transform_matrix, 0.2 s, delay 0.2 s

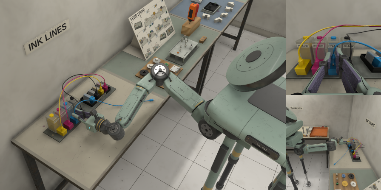R 782 375 73, 97 17 -15, 18 -98 1, 11. Base. Camera -79 922 1192, 45 -56 -70, -74 -67 6
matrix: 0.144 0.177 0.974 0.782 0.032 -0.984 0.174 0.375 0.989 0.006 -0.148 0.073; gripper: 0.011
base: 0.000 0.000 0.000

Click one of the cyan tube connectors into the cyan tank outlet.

matrix: 0.145 0.178 0.973 0.782 0.032 -0.984 0.175 0.375 0.989 0.006 -0.149 0.060; gripper: 0.000
